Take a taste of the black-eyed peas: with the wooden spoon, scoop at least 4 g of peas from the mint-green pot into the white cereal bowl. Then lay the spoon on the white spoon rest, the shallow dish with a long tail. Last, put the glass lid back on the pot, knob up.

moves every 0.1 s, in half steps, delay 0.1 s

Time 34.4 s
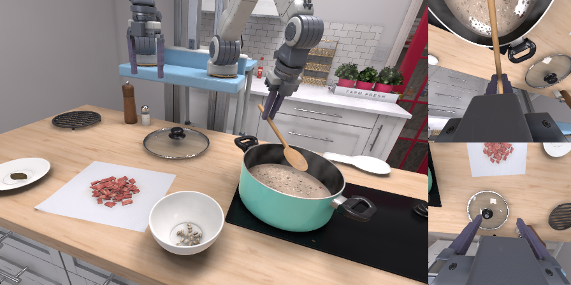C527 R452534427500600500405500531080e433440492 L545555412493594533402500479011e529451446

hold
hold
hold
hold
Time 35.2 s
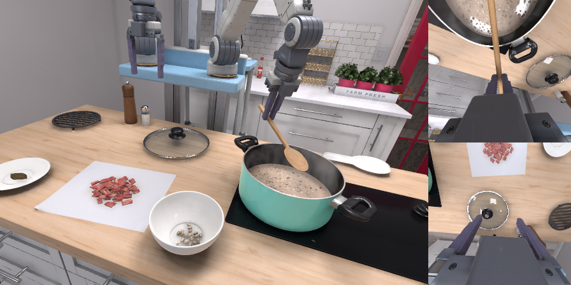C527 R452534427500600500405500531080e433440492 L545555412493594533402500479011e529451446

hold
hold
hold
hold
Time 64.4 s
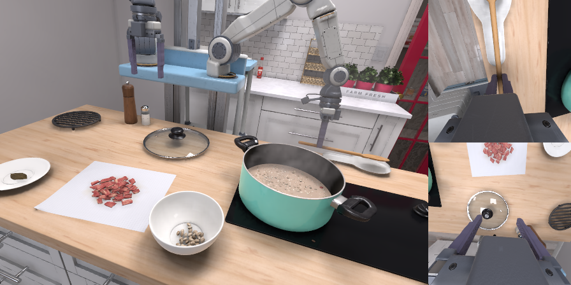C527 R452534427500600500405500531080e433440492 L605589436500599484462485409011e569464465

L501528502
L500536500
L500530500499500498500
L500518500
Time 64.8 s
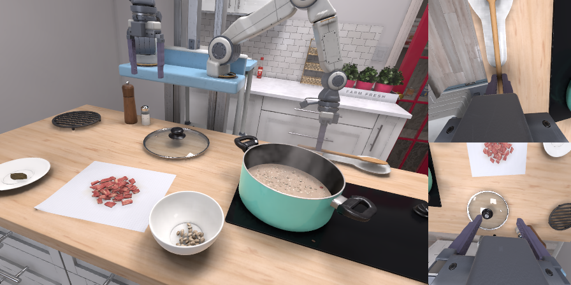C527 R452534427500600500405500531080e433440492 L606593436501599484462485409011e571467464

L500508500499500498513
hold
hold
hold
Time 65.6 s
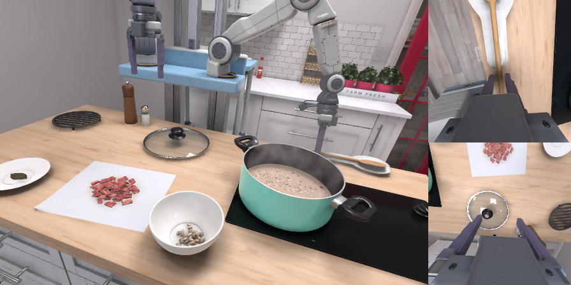C527 R452534427500600500405500531080e433440492 L606595436501599483462485409024e572468464

hold
hold
hold
hold
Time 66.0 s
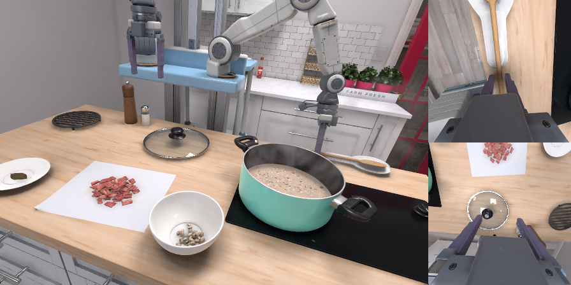C527 R452534427500600500405500531080e433440492 L606595436501599483462485409024e572468464

hold
hold
hold
hold
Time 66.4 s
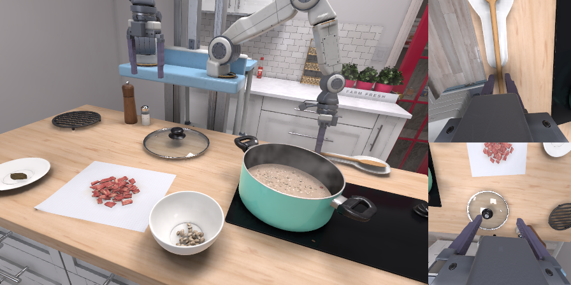C527 R452534427500600500405500531080e433440492 L606595436501599483462485409024e572468464

hold
hold
hold
hold
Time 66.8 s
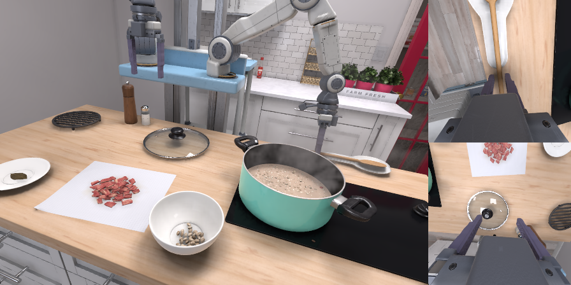C527 R452534427500600500405500531080e433440492 L606595436501599483462485409024e572468464

hold
hold
hold
hold
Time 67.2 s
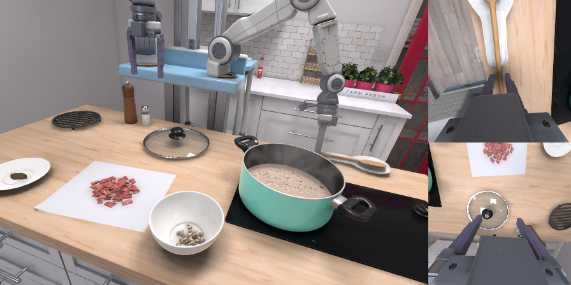C527 R452534427500600500405500531080e433440492 L606595436501599483462485409024e572468464

hold
hold
hold
hold
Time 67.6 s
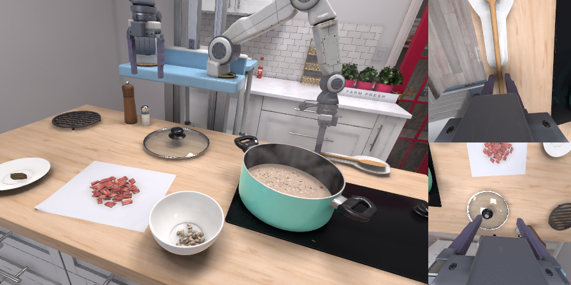C527 R452534427500600500405500531080e433440492 L606595436501599483462485409024e572468464

hold
hold
hold
hold
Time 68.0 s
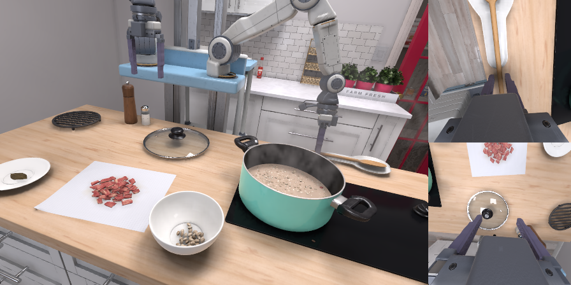C527 R452534427500600500405500531080e433440492 L606595436501599483462485409024e572468464

hold
hold
hold
hold
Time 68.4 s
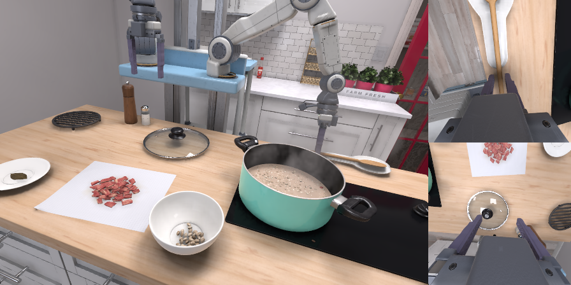C527 R452534427500600500405500531080e433440492 L606595436501599483462485409024e572468464

hold
hold
hold
hold
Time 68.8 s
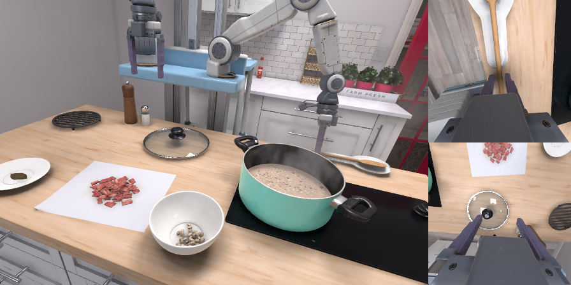C527 R452534427500600500405500531080e433440492 L606595436501599483462485409024e572468464

hold
hold
hold
hold
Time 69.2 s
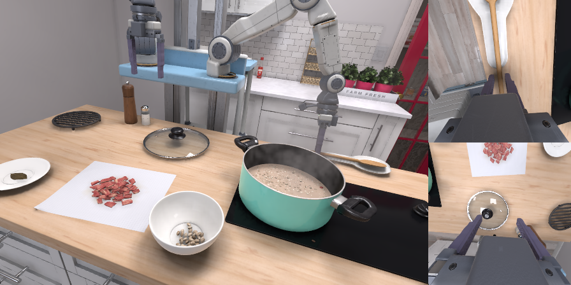C527 R452534427500600500405500531080e433440492 L606595436501599483462485409024e572468464

hold
hold
hold
hold
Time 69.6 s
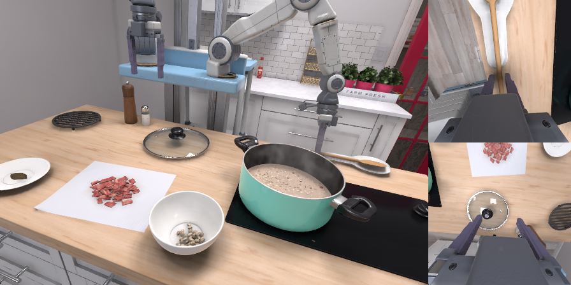C527 R452534427500600500405500531080e433440492 L606595436501599483462485409024e572468464

hold
R476494511500502500500 L496474501
R449488523 L486448501
R415482537500504500500 L456426502502498499500
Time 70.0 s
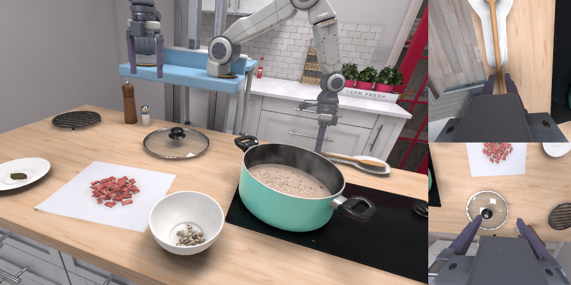C527 R450533428500600500405500532080e433440492 L605593436501599483462485409024e572468464

R395478548500506500500 L423424503502496499500
R383476552500506500500 L394434505503494498500
R377474557500506500500 L380442506503492498500
R376474556501506502500 L373448507505492496500
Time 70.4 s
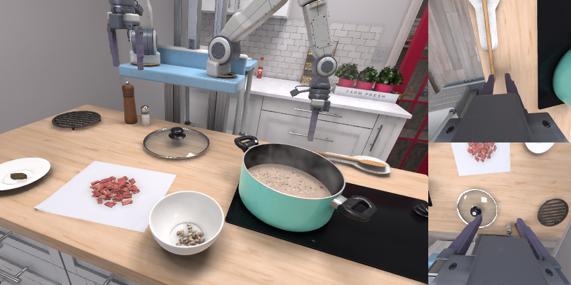C527 R433530436500600500406501534080e427437501 L592581437503599484464486408024e561456466

R376474556501508502500 L370448507503492498500
R376472556501508502500 L368448505503492498500
R376472556501508502500 L372450502503492498507
R376474556501506502500 L385456487503492498500
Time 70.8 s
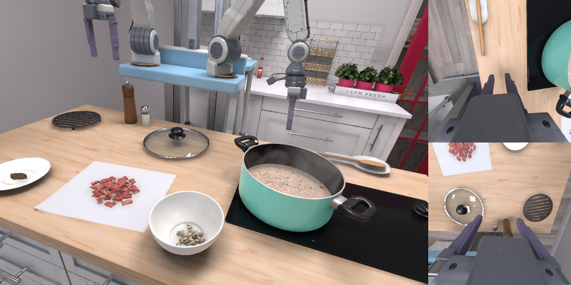C527 R412525445501600500408501538080e423435511 L571572438506599487468489406028e544445468

R377474554501506502500 L398464469504492499514
R386476552501506502500 L403472452504492499500
R398478545500506503500 L400480444504492499515
R421484535 L388488446503492498500
